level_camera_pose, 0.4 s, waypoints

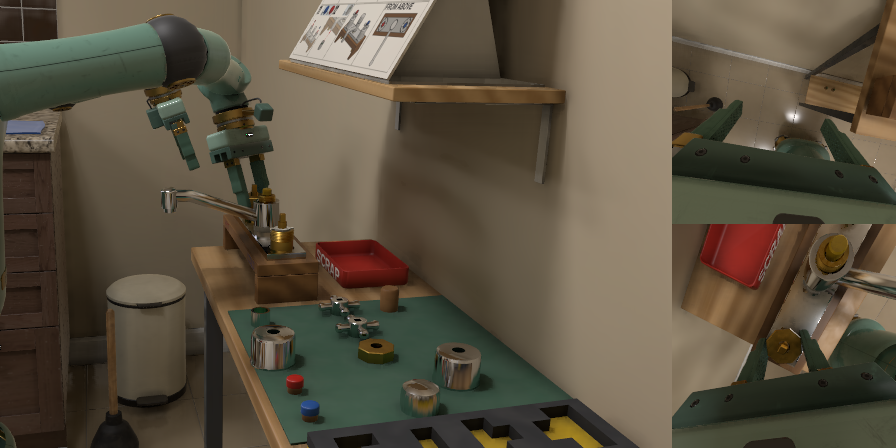R -126 292 1255, 28 94 -19, -55 0 -83, 44. L -279 266 1476, 33 94 10, 29 0 -96, 110. Base. Camera 385, 1 25 97, 100 -4 0
R468573564528594481445500417044 L430566619533594510529500404110 B500500500

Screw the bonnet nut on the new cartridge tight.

R468573564522594474424500435034
